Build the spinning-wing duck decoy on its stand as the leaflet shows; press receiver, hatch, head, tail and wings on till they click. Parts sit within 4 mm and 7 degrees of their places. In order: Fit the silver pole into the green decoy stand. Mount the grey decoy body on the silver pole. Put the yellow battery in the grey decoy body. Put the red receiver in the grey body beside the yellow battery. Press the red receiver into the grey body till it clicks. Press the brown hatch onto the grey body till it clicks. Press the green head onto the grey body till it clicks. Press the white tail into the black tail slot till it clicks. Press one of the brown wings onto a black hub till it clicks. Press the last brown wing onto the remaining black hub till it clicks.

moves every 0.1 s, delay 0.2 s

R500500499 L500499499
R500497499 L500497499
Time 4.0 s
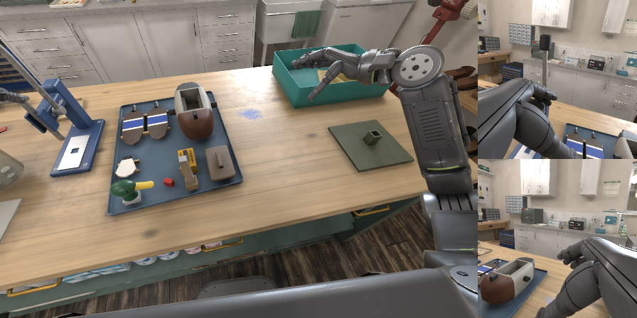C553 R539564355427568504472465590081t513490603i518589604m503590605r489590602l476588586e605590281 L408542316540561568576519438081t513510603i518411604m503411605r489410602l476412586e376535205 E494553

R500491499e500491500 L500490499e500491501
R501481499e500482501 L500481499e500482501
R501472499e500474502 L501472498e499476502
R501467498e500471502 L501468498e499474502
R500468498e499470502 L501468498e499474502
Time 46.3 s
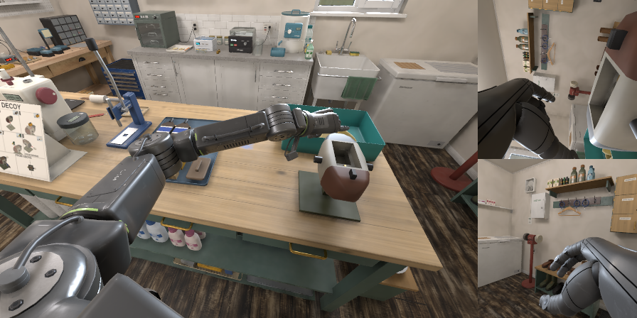C543 R641600277529561574588452506034t512516604i520562605m505562605r492533555l482532550e587615177 L563581368546562564413547517061t513511603i513411604m505463562r492466555l482468550e450576329 E527542

L396517581513479479500e446542472
L374528576517481485500e439541464
L357539563519484494500e435536458
L347549546520489505500e433528453
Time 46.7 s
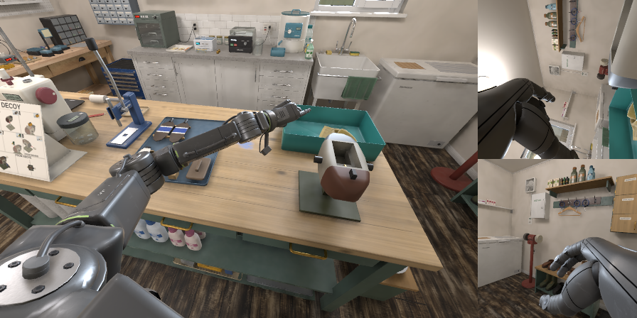C543 R641600277529561574588452506034t512516604i520562605m505562605r492533555l482532550e587615177 L536584393544544578424565506061t513511603i513411604m505463562r492466555l482468550e435588322 E527542

L345557527517494516500e433517451
L350561509512499527500e436505451
L358562494505503534500e441493455
L368560484498504539500e448485461
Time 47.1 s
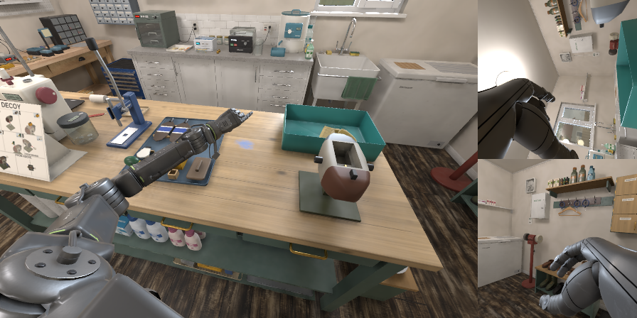C543 R641600277529561574588452506034t512516604i520562605m505562605r492533555l482532550e588615177 L490599405533531589418556511061t513511603i513411604m505463562r492466555l482468550e415595307 E527542

L381554479492505539500e457479468
L396545477489504537500e465477475
L414533479488502532500e474478483
L436523483489501525500e481480487
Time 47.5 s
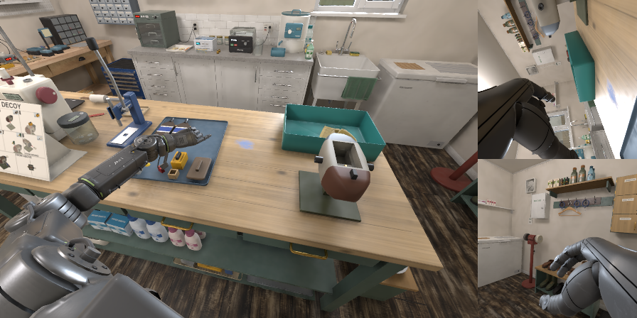C543 R642600278529561574588452506034t512516604i520562605m505562605r492533555l482532550e588615178 L452617400523545586403521515061t513511603i513411604m505463562r492466555l482468550e400590296 E527542

L458513489492500516500e489487493
hold
hold
L497500498
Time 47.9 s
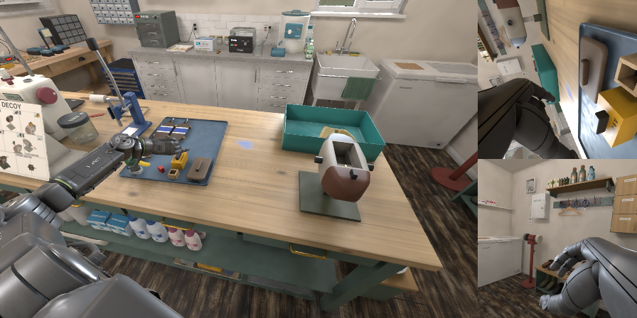C543 R642600278529561574588452506034t512516604i520562605m505562605r492533555l482532550e588615178 L435623396513557581401501515061t513511603i513411604m505463562r492466555l482468550e396586293 E527542

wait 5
L501499498
hold
hold
hold
L500501499t500491501i500504501
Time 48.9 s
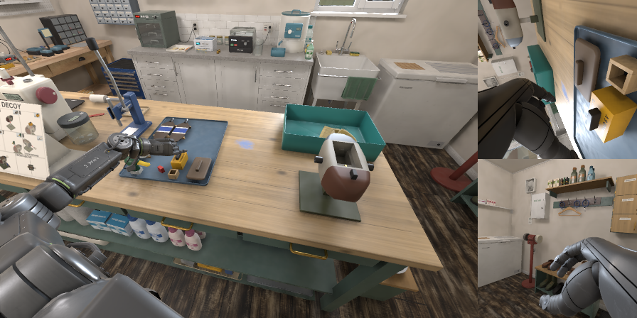C543 R642600278529561574588452506034t512516604i520562605m505562605r492533555l482532550e588615178 L435623396512557581401500514061t513511603i513411604m505463562r492466555l482468550e395585293 E527542

L500503500t500485501i500509501
L501504501t500485501i500511501
L501504501t500487500i500513500
L501505501t500487500i500513500
L501505500t500486500i500513500
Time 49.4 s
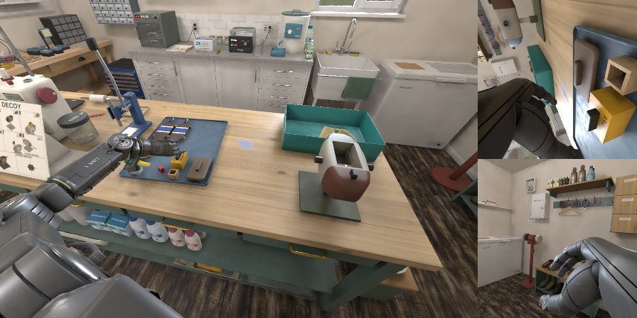C543 R642600278529561574588452506034t512516604i520562605m505562605r492533555l482532550e588615178 L435624396512557581401500514041t513496604i513422605m505463562r492466555l482468550e396586294 E527542

L500505501t500494500i500512500
L500504501t500498500i500505500
L500504501t500499500i500505500
L501505501t500497500i500504500
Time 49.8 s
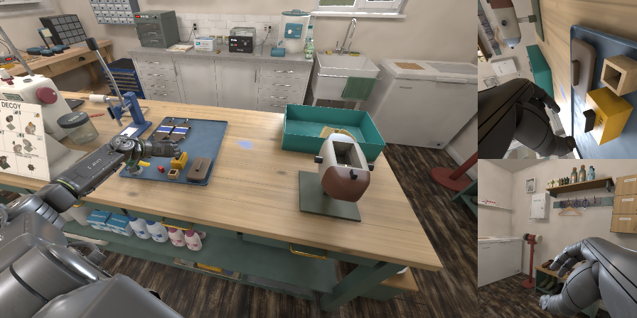C543 R642600278529561574588452506034t512516604i520562605m505562605r492533555l482532550e588615178 L435626397512558581401500514021t513484605i513437605m505463562r492466555l482468550e397587294 E527542

L501506501500499501500t500496500
L501506501t500493499i500507499
L500506501t502478493i503522493m500500498r500500498l500499499
L500507502t499500500i500499500m500500501r500500501l500499500
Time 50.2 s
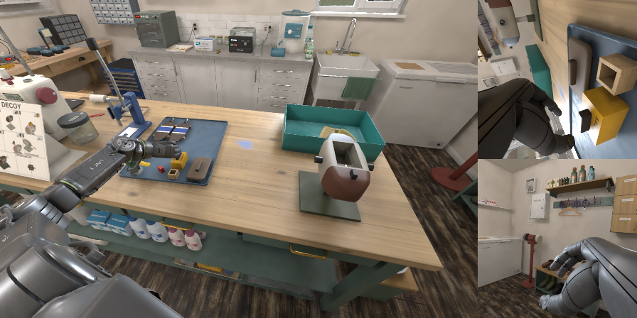C543 R642600278529561573588452506034t512516604i520562605m505562605r492533555l482532550e588615178 L435628397512558581401500514016t513481605i513441605m505463562r492466555l482468550e398589295 E527542

L500510503t500505501m500500501l500500501
L501513504t499511503i498487503m500500501
L502516505
L502517506
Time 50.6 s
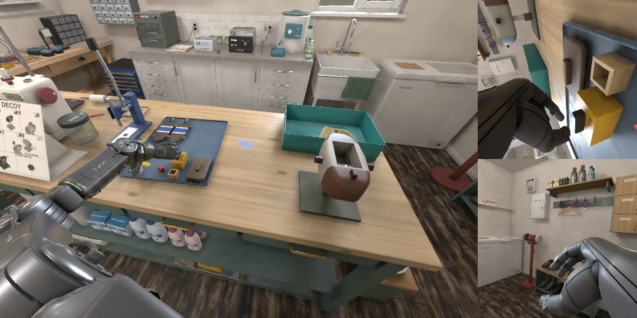C543 R642600278529561574588452506034t512516604i520562605m505562605r492533555l482532550e588615178 L435631398511558581401500514011t513477604i514444605m505463563r492466555l482467550e400591296 E527542

L501513504
hold
hold
L501500499
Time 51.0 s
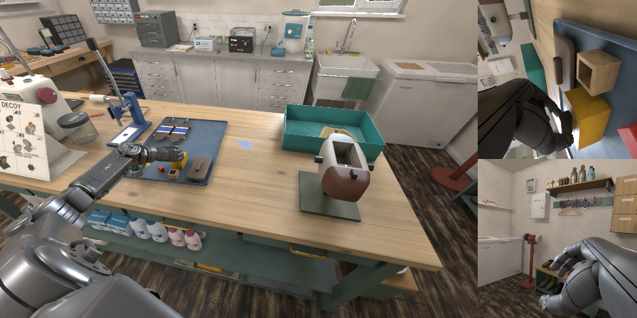C543 R641600278529561573588452506034t512516604i520562605m505562605r492533555l482532550e588615178 L435636400511558581401500514015t513480604i513442605m505463563r492466556l482467550e403593298 E527542

hold
hold
Lt500497500i499502500
Lt500494500i499504500
Li500504500
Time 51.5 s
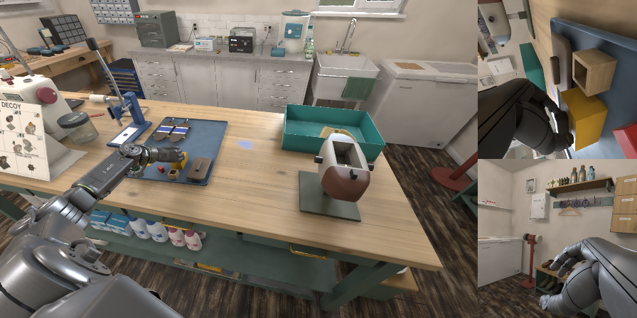C543 R641600278529561574588452506034t512516604i520562605m505562605r492533555l482532550e588615178 L435636400511558581401500514014t513479604i513442605m505463563r492466556l482467550e404594298 E527542

Lt500495500i500505500
Lt500496500i500505500
Lt500496500i500505500
Lt500495500i500505500
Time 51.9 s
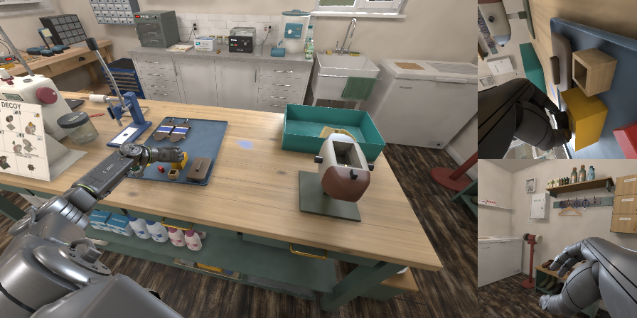C543 R641600278529561574588452506034t512516604i520562605m505562605r492533555l482532550e588615178 L435636400511558581401500514006t512473605i513447605m505463562r492466556l482467550e404594298 E527542

Lt500501500i500505500
Li501506500
Lt501490497i501508497m500500499r500500499l500500499
Lt502480493i503514493m500500497r500500497l500500498
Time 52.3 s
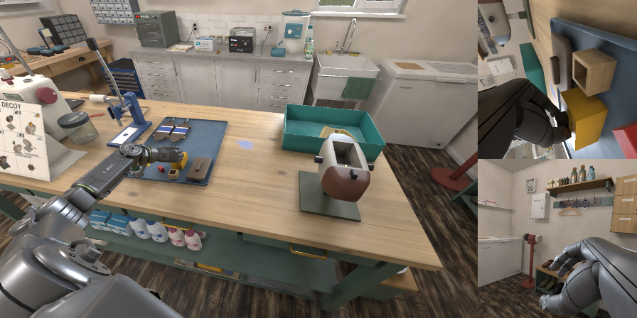C543 R642600278529561574588452506034t512516604i520562605m505562605r492533555l482532550e588615178 L435636400511558581401500514004t512474605i513451606m505463562r492466556l482467550e404594298 E527542

Lt503473489i504519490l501500498
Lt503475490m500500497l501500498
Lm500500497r500500498l501500498
Lt502479491i503517492r500500498
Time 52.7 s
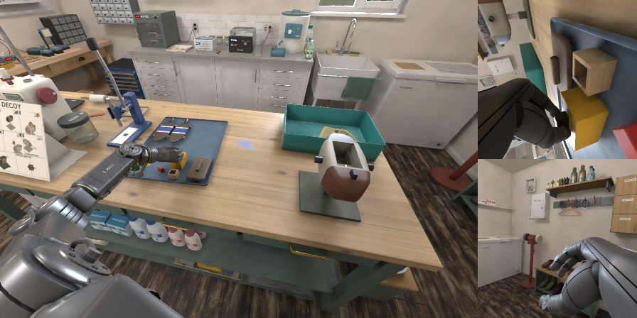C543 R642600278529561574588452506034t512516604i520562605m505562605r492533555l482532550e588615178 L435636400511558581401500513001t512471604i513452605m505463559r492466553l483467548e404594298 E527542

Lt502485495i502511496m500500497r500500498l500500498
Lt501488496i501509497r500500498l500500498
Lt500486495i500512495m500500497r500500498
Lt502483494i502514494r500500498l500500498
L500498499t503480492i503517492m500500498r500500498l500499498
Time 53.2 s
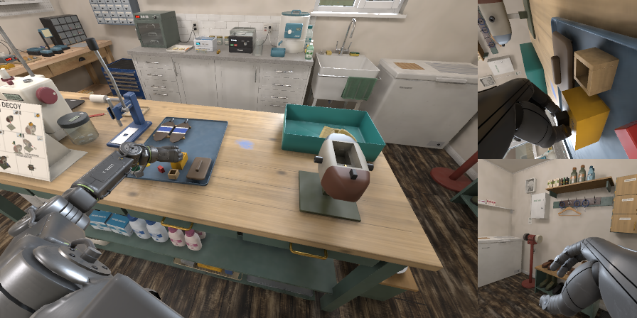C543 R642600278529561574588452506034t512516604i520562605m505562605r492533555l482532550e588615178 L435636400511557581401500513001t513471605i514452605m505463556r492466551l483467546e404594298 E527542

L501488499t503478491i503519491m500499498
L505475498500501500500t502477490i503520490r499499499
L522461497498504499500l500499499
L541452494496507498500i503520491r500499499
